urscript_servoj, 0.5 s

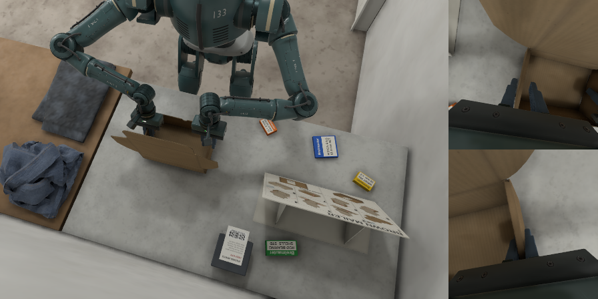R joints 76 47 -101 120 46 -74 86, 438 -168 832, 41 -2 -91, -5 -100 0, 8. L joints 69 30 -71 112 62 -98 71, 449 83 925, 25 -2 -97, -6 -100 1, 26. Torso joints 381. Base. Camera 807 235 1951, -32 -9 -94, -21 98 -2
servoj([1.3267, 0.8180, -1.7682, 2.1026, 0.7981, -1.2905, 1.5012]) # right
rq_move(235) # right
servoj([1.2009, 0.5276, -1.2477, 1.9482, 1.0741, -1.7149, 1.2370]) # left
rq_move(196) # left
set_torso([0.381])
set_base([0.000, 0.000, 0.0000])

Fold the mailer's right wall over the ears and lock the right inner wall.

servoj([1.2780, 0.7951, -1.7808, 2.0505, 0.7520, -1.2585, 1.5132]) # right
rq_move(238) # right
servoj([1.2005, 0.5248, -1.2485, 1.9378, 1.0748, -1.7118, 1.2306]) # left
set_base([0.000, 0.000, -0.0004])
